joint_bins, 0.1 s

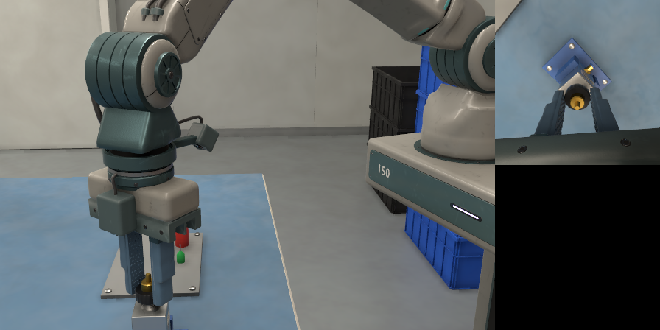R joints 6 56 40 80 -39 59 -171, 639 185 96, 0 -1 -100, -54 84 0, 29. Torso joints 540. Camera 733 704 395, -35 -88 -31, -93 37 0

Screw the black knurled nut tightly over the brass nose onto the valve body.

124 126 121 128 135 125 159 0 128
